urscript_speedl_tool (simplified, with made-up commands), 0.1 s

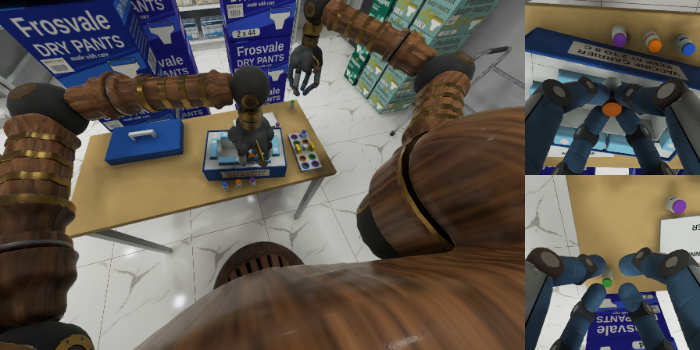R 171 492 731, 0 100 -1, -83 1 56, 27, tips 0 -24 179, 23 0 179, 0 23 179, -24 0 179. L -39 504 371, -5 99 12, -46 9 -89, 16, tips 0 17 179, 18 0 179, 0 -19 179, -18 0 179. Base. Camera 673, 0 87 50, 100 0 0

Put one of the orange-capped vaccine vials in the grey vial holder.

right: speedl(in_tool([-0.051, 0.057, -0.033, 0.00, 0.00, 0.00]), a=5)
right: rq_move(220)
right: set_thumb([0.000, 0.000, 0.000])
right: set_index([0.000, 0.000, 0.000])
right: set_middle([0.000, 0.000, 0.000])
right: set_ring([0.000, 0.000, 0.000])
left: speedl(in_tool([0.151, -0.172, 0.003, 0.01, 0.01, 0.04]), a=5)
left: rq_move(253)
left: set_thumb([0.000, 0.000, 0.000])
left: set_index([0.000, 0.000, 0.000])
left: set_middle([0.000, 0.000, 0.000])
left: set_ring([0.000, 0.000, 0.000])
set_base([0.000, 0.000, 0.00])
